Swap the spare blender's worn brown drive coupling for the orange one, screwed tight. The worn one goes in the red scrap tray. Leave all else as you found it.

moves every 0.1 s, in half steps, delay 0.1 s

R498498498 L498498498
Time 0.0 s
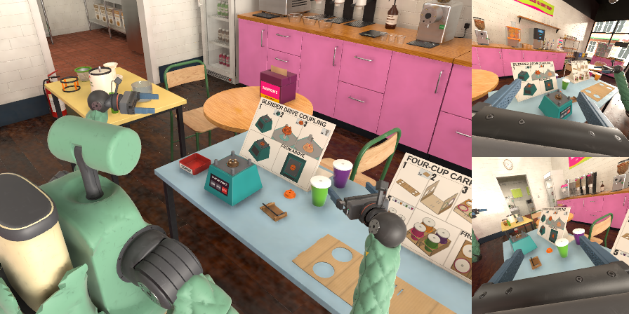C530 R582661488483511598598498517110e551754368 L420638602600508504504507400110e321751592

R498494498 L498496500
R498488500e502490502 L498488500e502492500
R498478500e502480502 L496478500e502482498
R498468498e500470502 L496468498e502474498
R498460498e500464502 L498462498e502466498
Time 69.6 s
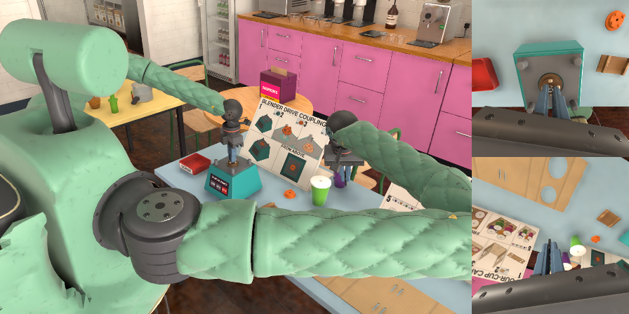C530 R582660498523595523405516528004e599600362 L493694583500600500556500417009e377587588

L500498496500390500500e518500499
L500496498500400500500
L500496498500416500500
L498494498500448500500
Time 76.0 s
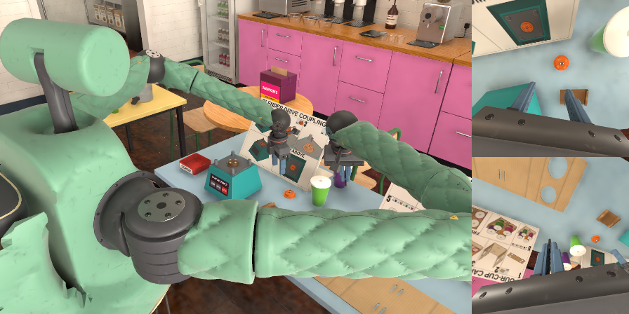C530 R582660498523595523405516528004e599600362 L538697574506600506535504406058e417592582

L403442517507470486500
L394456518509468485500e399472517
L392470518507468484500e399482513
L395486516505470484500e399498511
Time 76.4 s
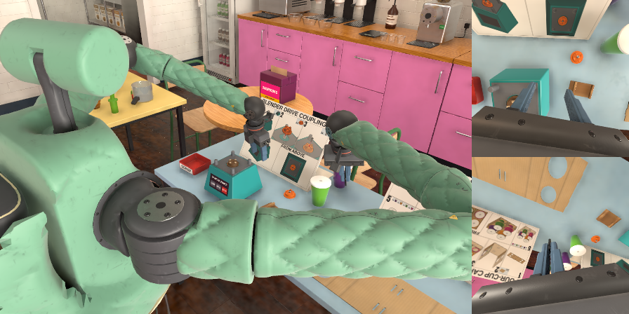C530 R582660498523595523405516528004e600600362 L518684577514598515555505416058e393582586

L403500517505474486500e403512509
L415512514505480488500e419520506
L435518509503486490500e448520502
L460516505502492494500e474516502
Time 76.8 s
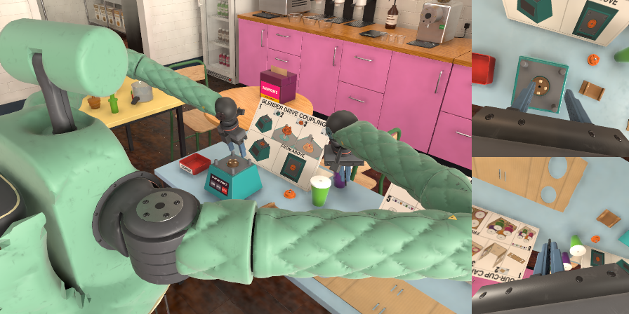C530 R582660497523595523405516528004e599600362 L498684580521595522570501428058e370582588

L478510502500496498500e494512502
L490504501e504510502
hold
hold
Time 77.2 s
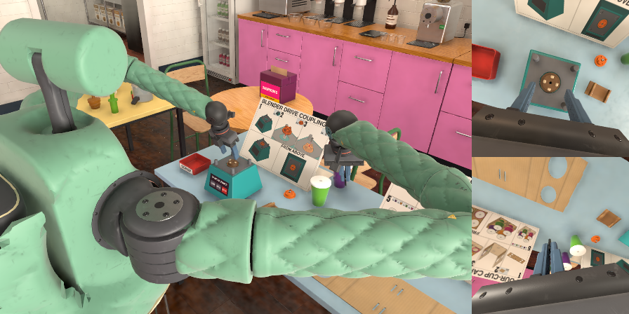C530 R582660498523595523405516528004e600600362 L492687581523595523573500431058e364584588

hold
hold
L498496498
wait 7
L500506500
L502514502
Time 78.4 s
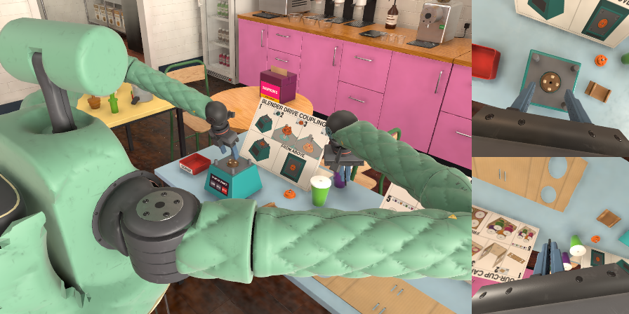C530 R582660498523595523405516528004e600600362 L492687581523595523573500431058e364584588

L504526504500498500500
L506534504
L506532504
L504526506502500500500
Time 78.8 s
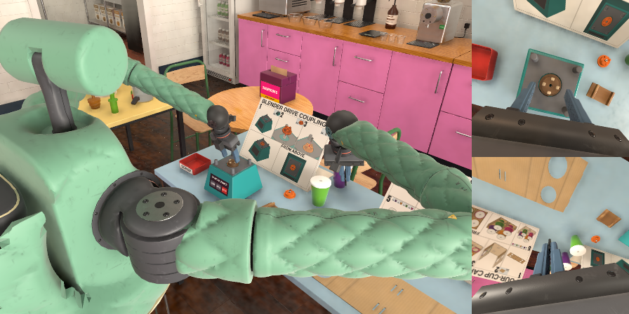C530 R582660498523595523405516528004e600600362 L493692582522595523573500432058e367587588

L502516504
L500508502
L500502500
hold
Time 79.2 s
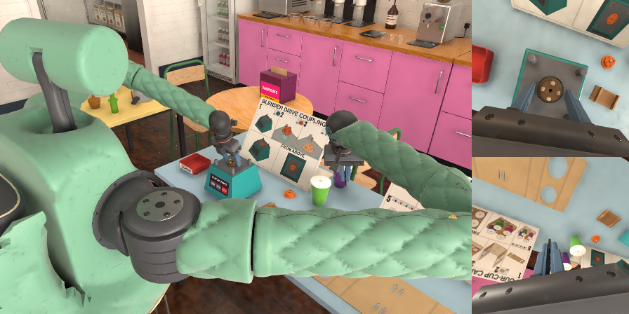C530 R582660498523595523405516528004e599600362 L494697583522594524573500432058e369589589

hold
L498498500500500500460
L496498500500500500460
L496498500500500500460
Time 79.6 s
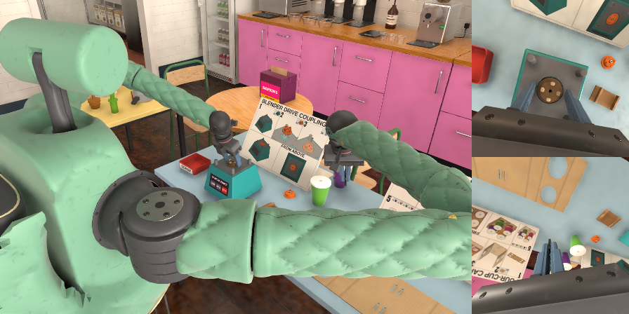C530 R582660498523595523405516528004e599600362 L494697583522594524573500432056e369590589

L498496498500500500460
L498496498500500500490
L498498500500500500490
L498498500500500500490
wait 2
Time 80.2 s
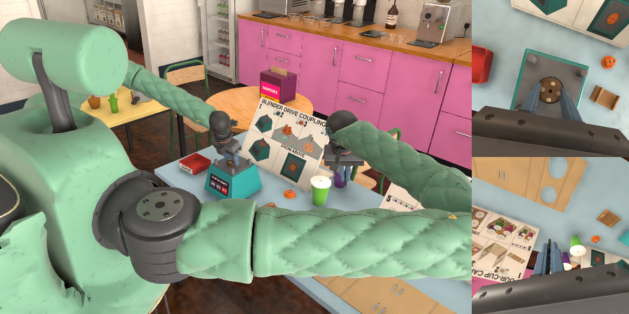C530 R582660498523595523405516528004e599600362 L494697583522595524573500432037e369590589

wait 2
L496494498e514496499
L496488500
L496478500
L494466504
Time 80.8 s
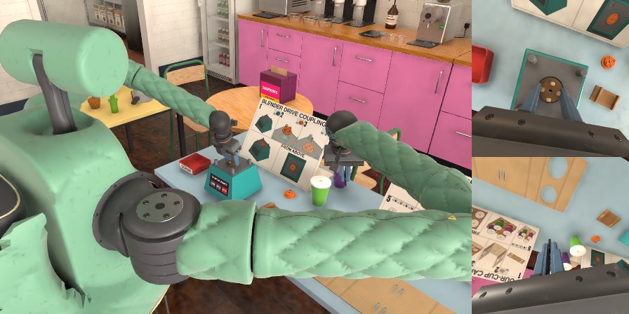C530 R582661498523595523405516528004e599601362 L494696583522595524573500432037e369588589

L481456515500496500500
L466452532500492500500
L444456554500488500500e444488496
L427468569498484500500e436494493
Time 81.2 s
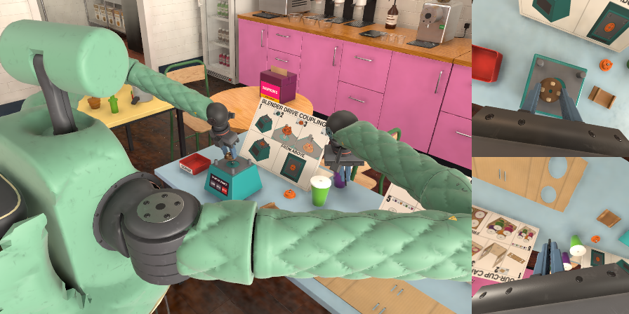C530 R582660498523595523405516528004e599601362 L491688587521595525575500434037e363585588

L414486582500480500500e428506493
L410506586500480500500e438514492
L410526586500480500500
L416538580500480500500
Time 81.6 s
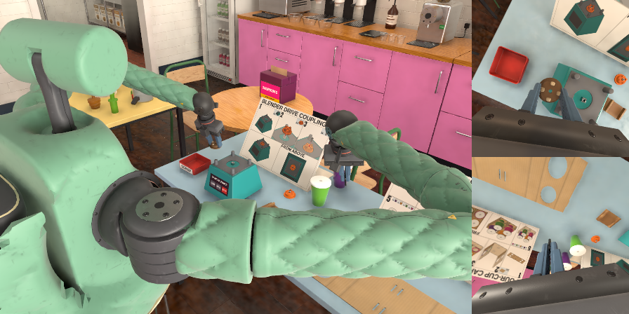C530 R582660498523595523405516528004e599600362 L474685603518595527583500444037e346585586

L422554575502482500500e470536498
L429564567502484500500
L440574558502488500500e486558501
L451576545502490500500e492562501
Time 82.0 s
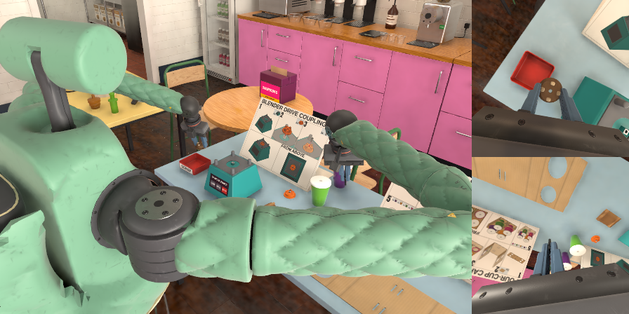C530 R582660498523595523405516528004e600600362 L457697619515595529590500456037e335591584

L461570533e508548505
L476556522e514530505
L487536511500498500500e524516508
L492524501500498500500
